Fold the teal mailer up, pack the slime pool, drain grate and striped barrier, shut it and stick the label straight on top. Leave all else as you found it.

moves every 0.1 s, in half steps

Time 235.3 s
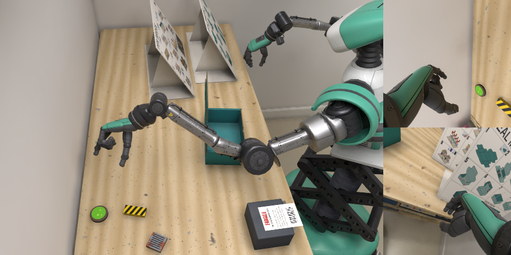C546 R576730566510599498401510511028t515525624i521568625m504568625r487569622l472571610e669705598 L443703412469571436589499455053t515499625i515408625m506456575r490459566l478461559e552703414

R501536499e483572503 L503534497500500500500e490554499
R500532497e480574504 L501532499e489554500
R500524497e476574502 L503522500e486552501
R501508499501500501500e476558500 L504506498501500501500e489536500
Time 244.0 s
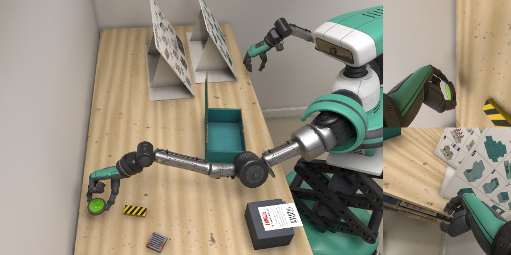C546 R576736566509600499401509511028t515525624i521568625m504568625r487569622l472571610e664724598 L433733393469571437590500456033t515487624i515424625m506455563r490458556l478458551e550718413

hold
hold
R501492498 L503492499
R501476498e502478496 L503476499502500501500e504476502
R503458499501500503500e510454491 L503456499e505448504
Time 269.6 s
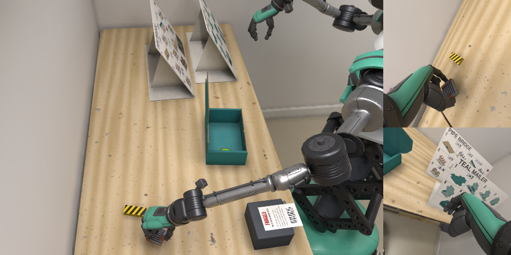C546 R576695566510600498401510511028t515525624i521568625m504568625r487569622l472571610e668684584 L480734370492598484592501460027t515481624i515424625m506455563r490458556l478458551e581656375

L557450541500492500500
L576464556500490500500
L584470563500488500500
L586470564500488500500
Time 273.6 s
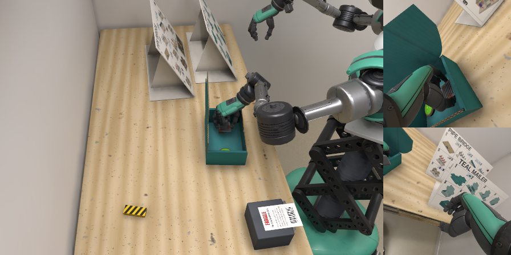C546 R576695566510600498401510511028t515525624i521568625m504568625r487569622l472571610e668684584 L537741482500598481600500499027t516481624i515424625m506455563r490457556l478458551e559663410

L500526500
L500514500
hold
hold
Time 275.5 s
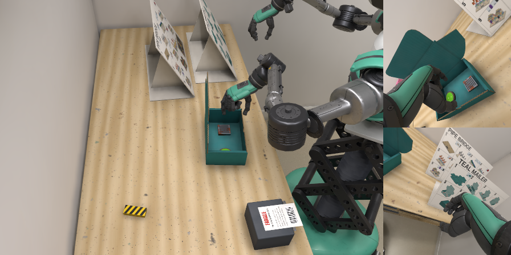C546 R576695566510600498401510511028t515525624i521568625m504568625r487569622l472571610e668684584 L543715472499598481600501498039t516490624i515416625m506456574r490460565l479461559e562655398

L506496387
L503498385498502499500
L497498386496502500500
L492500388
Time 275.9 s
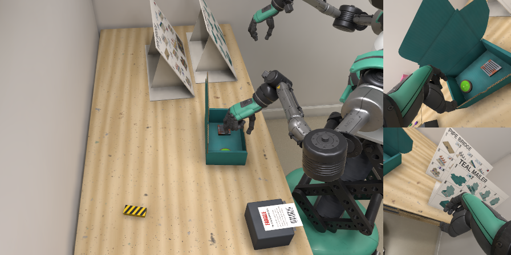C546 R576695566509600498401510511028t515525624i521568625m504568625r487569622l472571610e668684584 L543715448499598479600500497039t516490624i515416625m506456574r490460566l479461559e579654376

L484500390496502500500
L476500391496502500500e607498436
L469502391494502499500e598500452
L467504392495500502500e592496462
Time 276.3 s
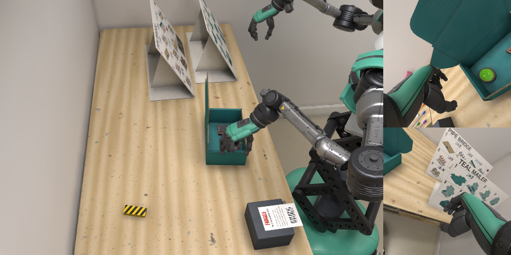C546 R576694566509600498401510511028t515525624i521568625m504568625r487569622l472571610e668684584 L538715426499597476600500496039t516490624i515416625m506456574r490460566l479461559e601653362

L465504391495500502500e581492474
L463504394495502502500e566492484
L449502403493502501500e540496490
L438506410493502501500e514498496
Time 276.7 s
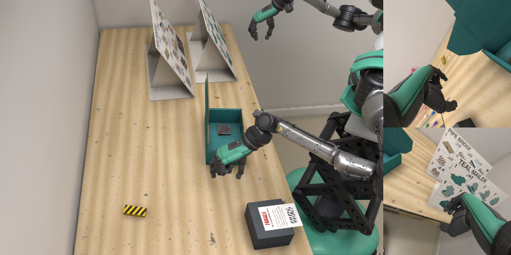C546 R576694566509600498401509511028t515525624i521568625m504568625r487569622l472571610e668684584 L529716404498596471600500495039t516490624i515416625m506456574r490460566l479461559e614651358

L420508426493502501500e483500502
L408508439493502501500e458504509
L399510451493504501500
L397510458493504501500
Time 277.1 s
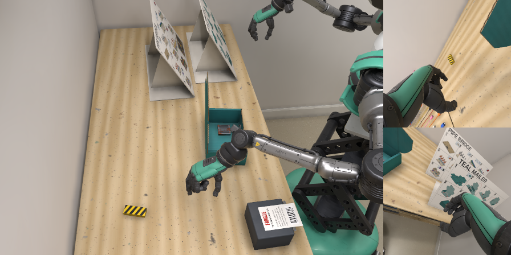C546 R576695566509600498401510511028t515525624i521568625m504568625r487569622l472571610e668684584 L509718391498594467600500493039t516490624i515416625m506456574r490460566l479461559e607652360

L395512466494502503500
L393514474494502503500
L390516487492502502500
L388518499492502502500
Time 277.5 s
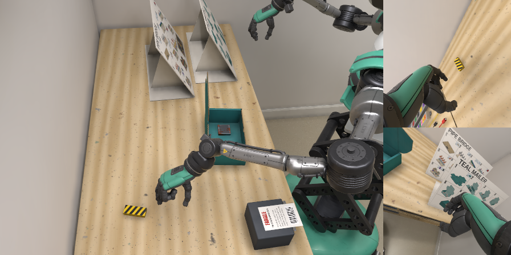C546 R576695566509600499401510511028t515525624i521568625m504568625r487569622l472571610e668684584 L487721386497593463600500491039t516490624i515416625m506456574r490460566l479461559e591653367

L389522514494504503500
L393524523495504502500
L403522526495502502500
L417520522495502502500
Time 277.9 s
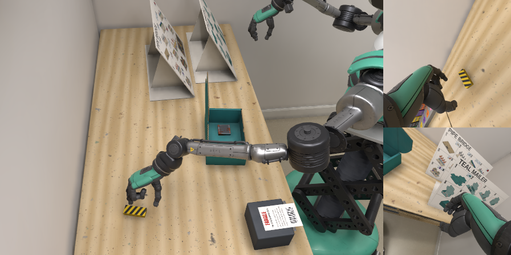C546 R576695566509600498401510511028t515525624i521568625m504568625r487569622l472571610e668684584 L466726389496591459599499490039t516490624i515416625m506456574r490460566l479461559e572656383

L440514517
L464508512
L482502508
L493502505499500502500
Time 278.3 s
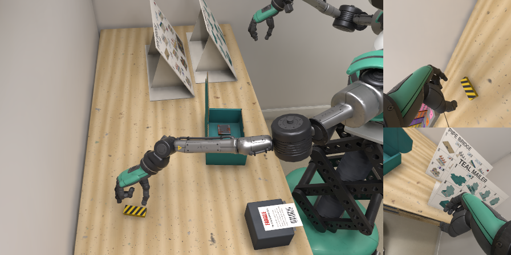C546 R576695566509600498401510511028t515525624i521568625m504568625r487569622l472571610e668684584 L459727391496591459599500489039t516490624i515416625m506456574r490460566l479461559e565659394

hold
hold
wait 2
Lt499503500i500497500
Lt499509500i500492500
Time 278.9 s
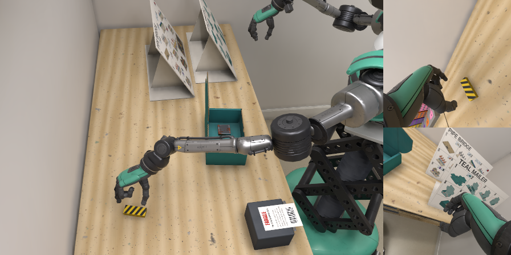C546 R576695566510600498401510511028t515525624i521568625m504568625r487569622l472571610e668684584 L459727391495591458599500489040t515491624i515415625m506456574r490460566l479461559e565659394

Lt499514500i500487500
Lt500513500i500487500
hold
hold
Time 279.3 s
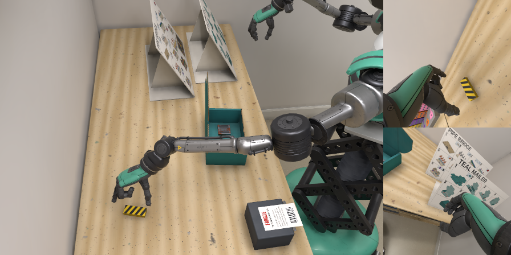C546 R576695566510600498401510511028t515525624i521568625m504568625r487569622l472571610e668684584 L459727391495591458599500489063t515506624i515400625m506456574r490460566l479461559e565659394

hold
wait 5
L501504503500502500500
L505530512500508500500e498502503
L508558523500514500500
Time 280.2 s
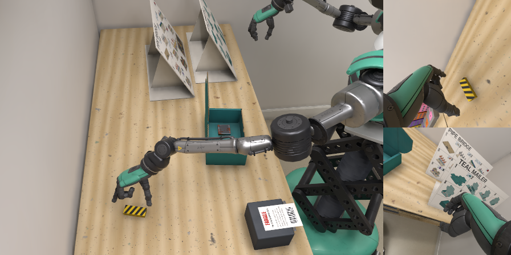C546 R576695566509600498401510511028t515525624i521568625m504568625r487569622l472571610e668684584 L459730392494591458599500487064t515507624i515399625m506456574r490460566l479461559e565659394

L505566519
L502562508500504500500
L502548501
L500534500
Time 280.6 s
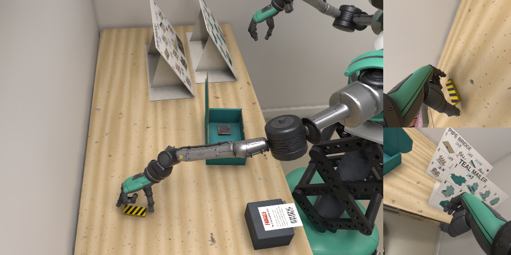C546 R576695566510600498401510511028t515525624i521568625m504568625r487569622l472571610e668684584 L460743395493591458598500482064t515507624i515400625m506456574r490460566l479461559e564664398

L500516500
L500504500
hold
hold
Lt500494500i500503500
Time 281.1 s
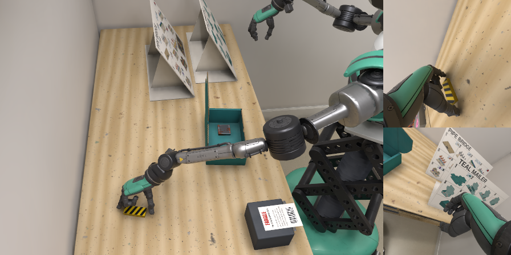C546 R576695566509600498401510511028t515525624i521568625m504568625r487569622l472571610e668684584 L459745395492591459598500482064t515506624i515400625m506456574r490460566l479461559e563666400

L500500500
Lt500495500i500503500
Lt500495500i500504500
Lt500494500i500504500
Li500504500
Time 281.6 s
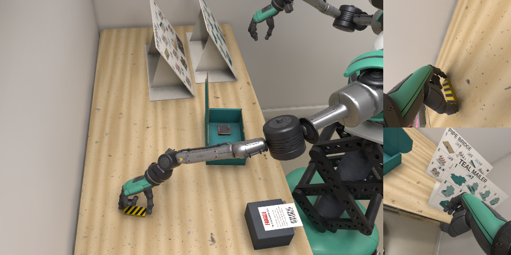C546 R576695566509600498401510511028t515525624i521568625m504568625r487569622l472571610e668684584 L459745395492591459598500482052t515498624i515406626m506456574r490460566l479461559e563666400

Lt500495500i500504500
Lt500495500i500504500
Lt500495500i500504500
Lt500495500i500504500
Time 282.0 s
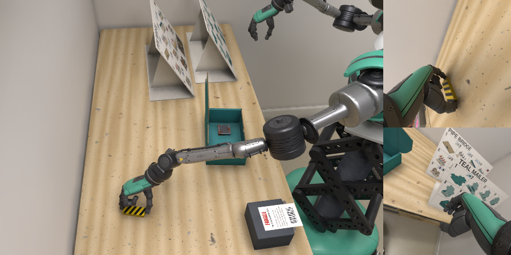C546 R576695566510600498401510511028t515525624i521568625m504568625r487569622l472571610e668684584 L459745395492591459598500482045t514493624i515410625m506456574r490460566l479461559e563666400

Lt501498500i501502500
Lt501492500i501507500m500500499r500499499l500500499
Lt501486500i501513501m500500497r500500497l500500497
Lt501485499i501514500l501500497
Lt501484499i501515500m500500497r500500497
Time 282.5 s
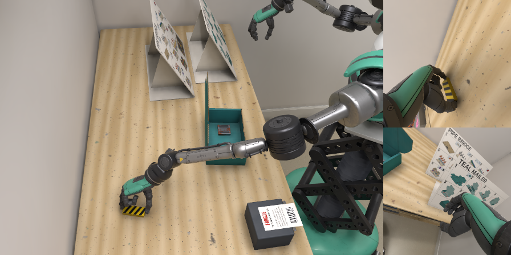C546 R576695566509600498401510511028t515525624i521568625m504568625r487569622l472571610e668684584 L459745395492591459598500482043t515491624i515411626m506456572r491460563l479461557e563666400

Lm500500497r500500497l501499498
Lm500500497l500500498
Lm500500497r500500497l500500498
Lm500500497l500500498
Lm500500497r500499497l500499498
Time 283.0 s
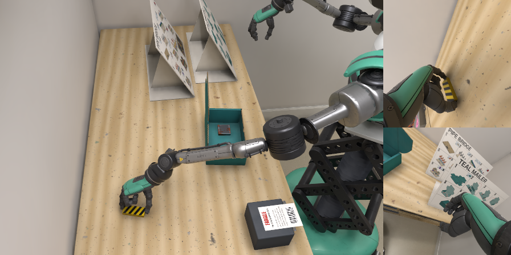C546 R576695566509600498401510511028t515525624i521568625m504568625r487569622l472571610e668684584 L459745395492591459598500482043t515491624i515411626m506456566r491460559l479461554e563666400

hold
Lm500500497r499499498l500499498
hold
hold
L500472500m500499499r500498499l500499499
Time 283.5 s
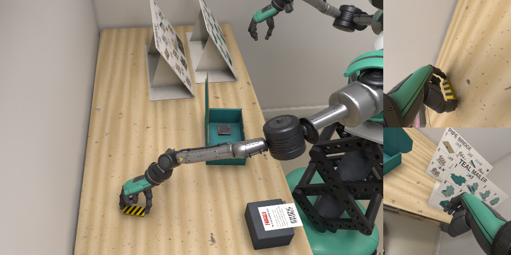C546 R576695566509600498401510511028t515525624i521568625m504568625r487569622l472571610e668684584 L459745395492591459598500482043t515491624i515411626m506456563r490459557l479459551e563666400

L504442497
L521426491
L544432483
L570446473500498500500
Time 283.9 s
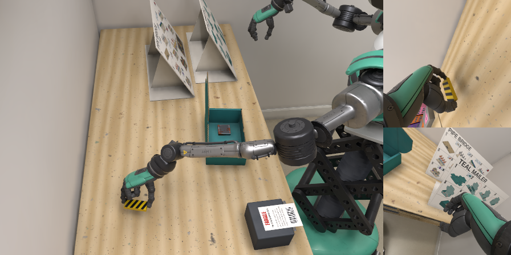C546 R576695566510600498401510511028t515525624i521568625m504568625r487569622l472571610e668684584 L464732393492591458598500482043t515491624i515411626m506455563r490457556l478458551e568659389

L591460464500496500500
L601468463
L604470466501496498500
L607470482501496498500
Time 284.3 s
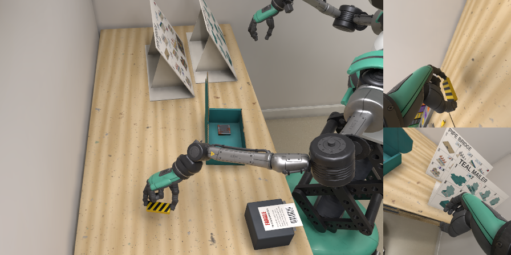C546 R576695566510600498401510511028t515525624i521568625m504568625r487569622l472571610e668684584 L483725386492590458599501484043t515491624i515411626m506455563r490457556l478458551e585653371

L608472499501496498500e588490446
L608476519501496498500e581498458
L605480534501496498500
L603484542501494498500
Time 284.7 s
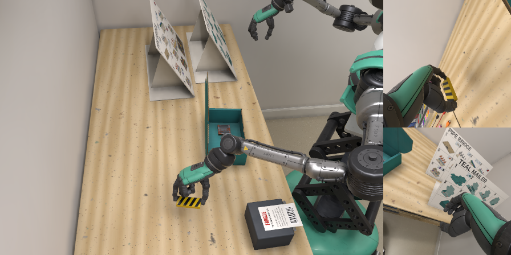C546 R576695566509600498401510511028t515525624i521568625m504568625r487569622l472571610e668684584 L505719389493591458599501487043t515491624i515411626m506455563r490457556l478458551e602652362

L602484548
L597486556499494497500
L591486567e522500494
L579488581499496497500e495506502
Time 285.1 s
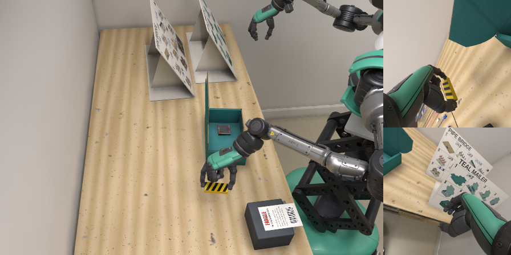C546 R576695566510600498401510511028t515525624i521568625m504568625r487569622l472571610e668684584 L525716400495590458600501490043t515491624i515411626m506455563r490457556l478458551e611650359

L567490590501496498500e469510510
L552494600501496498500
L542494606501496498500
L538494608501496498500t502485499
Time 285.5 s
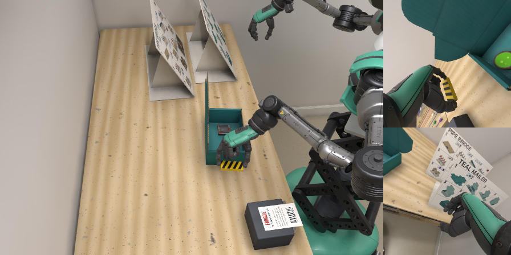C546 R576695566509600498401510511028t515525624i521568625m504568625r487569622l472571610e668684584 L537714420496591458600501493043t515491624i515411626m506455563r490457556l478458551e600652363

L538496608499496497500
L530498611499496497500
L520500612500496500500
L505506613500496500500
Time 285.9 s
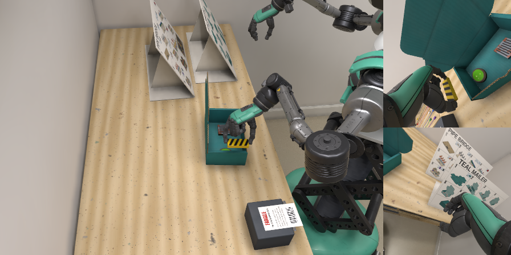C546 R576695566509600499401510511028t515525624i521568625m504568625r487569622l472571610e668684584 L543714443498591458600501496043t516491624i515411626m506455563r490457556l478458551e577654378

L494510609e412504609
L488510599501498498500
L490508584500498500500
L494508561
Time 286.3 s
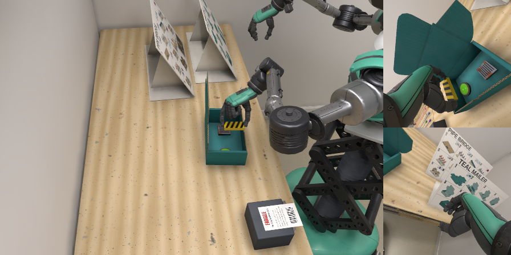C546 R576695566510600498401510511028t515525624i521568625m504568625r487569622l472571610e668684584 L542716463499590457600500498043t516491624i515411626m506455563r490457556l478458551e562656399

L496504537
L497502517
L499500506
L499500502
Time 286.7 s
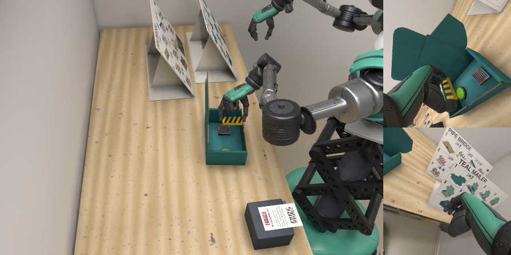C546 R576695566510600498401510511028t515525624i521568625m504568625r487569622l472571610e668684584 L541716468499590457600500498043t516491624i515411626m506455563r490457556l478458551e560656404

hold
hold
hold
L487520499
L473542499502498501500
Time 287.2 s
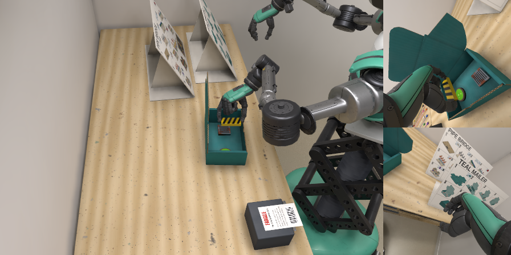C546 R576695566509600498401510511028t515525624i521568625m504568625r487569622l472571610e668684584 L539719468499590457600500498043t516491624i515411626m506455563r490457556l478458551e560657404

L474558497
L482566499
L491572500e498520512
L498572499e497520517
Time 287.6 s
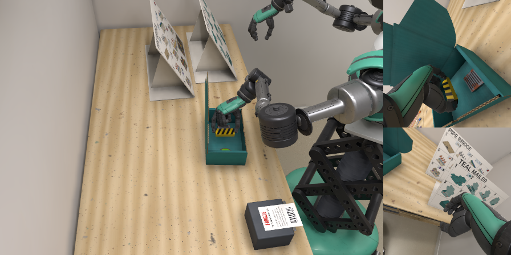C546 R576695566510600498401510511028t515525624i521568625m504568625r487569622l472571610e668684584 L536733468499591458600500499043t516491624i515411626m506455563r490457556l478458551e560661407

L501560498
L503546499
L500534500
L500526500
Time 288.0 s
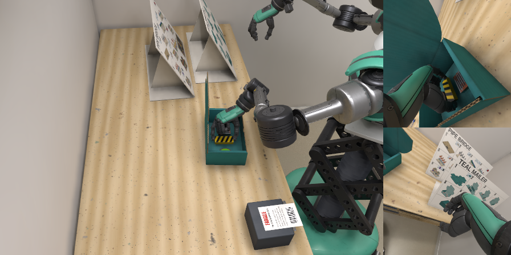C546 R576695566509600498401510511028t515525624i521568625m504568625r487569622l472571610e668684584 L536743468499591458600500499043t516491624i515411626m506455563r490457556l478458551e560665409

L500516500
hold
L501502498
hold
hold
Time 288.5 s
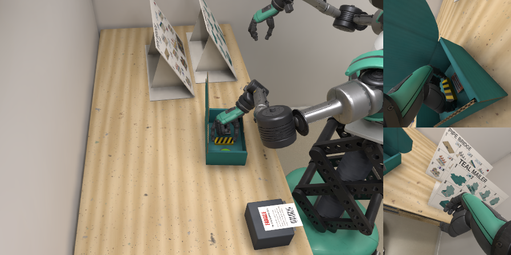C546 R576695566509600498401510511028t515525624i521568625m504568625r487569622l472571610e668684584 L536744468499591458600500499043t514491624i515411626m506455563r490457556l478458551e560666409

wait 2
Rt500496501i500506501m500496498r500499499
Rt499485502i498518502m501483486r501488493l501494498
Rt500473501i496528500m501475467r502476477l505477488
Rt500469498i495527498m501482461r502474458l507468469
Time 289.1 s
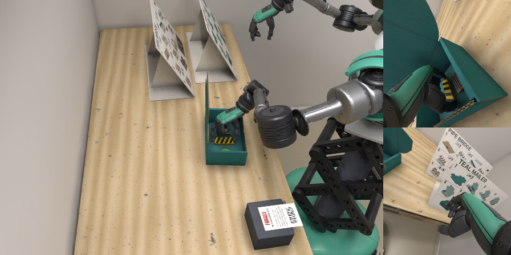C546 R576695566509600498401510511042t515511626i519586627m505551609r487555612l474561606e668684584 L536744468499591458600500499043t514491624i515411626m506455563r490457556l478458551e560666409

Rt500476497i496520497m501493466r503485454l505477459
Rt500487497m501499484r501497472l502492468
Rm501499494r500501488l500500482
Rm500500497r500501497
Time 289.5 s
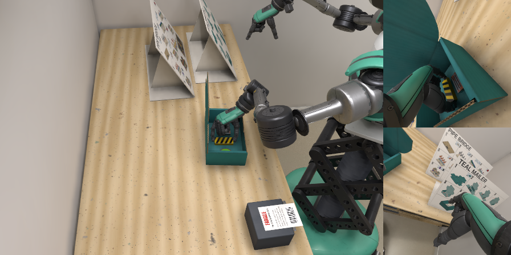C546 R576695566509600498401510511071t515488623i515604624m506543577r490540568l479539564e668684584 L536744468499591458600500499043t514491624i515411626m506455563r490457556l478458551e560666409

Rr500500498l500500496
hold
Rm500500499
Lt503489500i500511500
L500500500t501496500i500504500
Lt500501500i500499500
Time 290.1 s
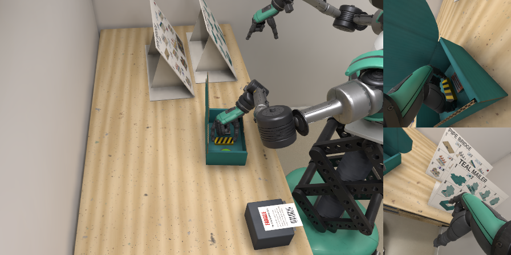C546 R576695566509600498401510511071t515488623i515604624m506543574r490540566l479539560e668684584 L536744468499591458600500499043t514491624i515411626m506455563r490457556l478458551e560666409

Lt500501500i500499500
Lt500502500i500499500
Lt500503500i500498500
L500492500t500508500i500494500m500500502r500501501l500501501
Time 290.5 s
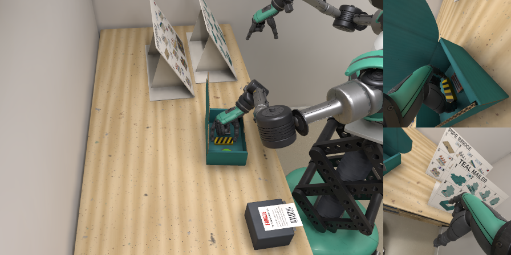C546 R576695566510600498401510511071t515488623i515604624m506543574r490540566l479539560e668684584 L536744469499591458600500499047t513493624i515409625m506455563r490457556l478458551e560666409

L500460500t501510500m500501506r500503503
L500424500t501507500i500498500m500502507r500502506l500501504
L503406499t501502500i500502500m500501507l500501503e501462478
L505406498i500502500m500500506r500500503l501501506e501462482
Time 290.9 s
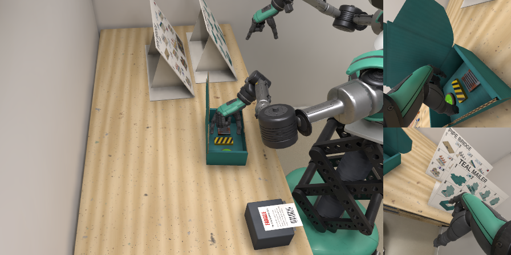C546 R576695566510600498401510511071t515488623i515604624m506543574r490540566l479539560e668684584 L536731468499591458600501499057t514502624i515405626m506457570r490460561l478460554e560661406

L519418499r500500502e502470485
L530434500r500500502l501501504
L528454500m500500501r500500502l500500502
L519472499r500500502
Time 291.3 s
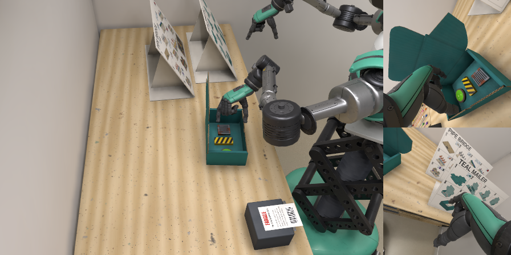C546 R576695566509600498401510511071t515488623i515604624m506543574r490540566l479539560e668684584 L541717468499591458600501498056t515501624i515405625m506457574r490460564l479461559e560656404

L510486499r500500502
L504494500
hold
hold
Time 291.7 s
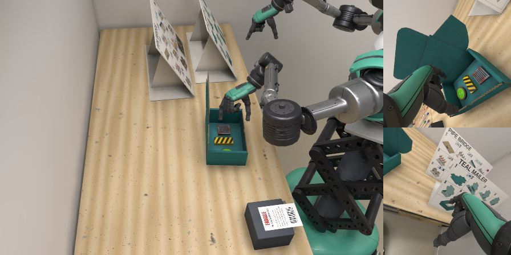C546 R576695566510600498401510511071t515488623i515604624m506543574r490540566l479539560e668684584 L542715468499591458600501499056t515501624i515405625m506457574r490460566l479461559e560656404

hold
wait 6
L500494500
L499482502e498480503
L499468502e498466503
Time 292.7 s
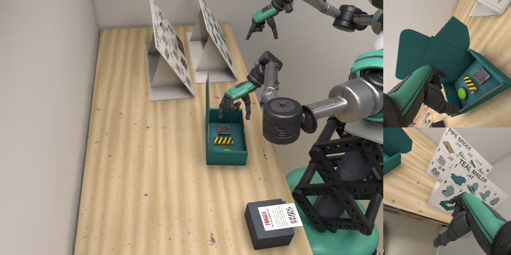C546 R576695566510600498401510511071t515488623i515604624m506543574r490540566l479539560e668684584 L542713468499591458600501499056t515501624i515405625m506457574r490460566l479461559e560655404

L501460503501502498500e500456504
L503460499e503456499
L501466498498500499500e501464498
L499480497e501478503
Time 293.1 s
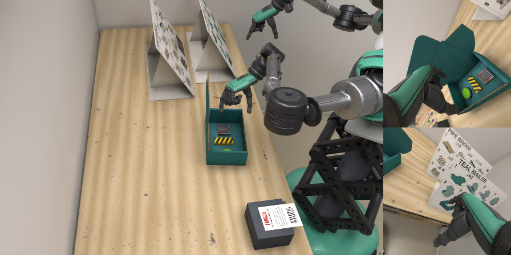C546 R576695566509600498401510511071t515488623i515604624m506543574r490540566l479539560e668684584 L542706468499591458600500498056t515501624i515405625m506457574r490460566l479461559e560646404

hold
L500496500
hold
hold
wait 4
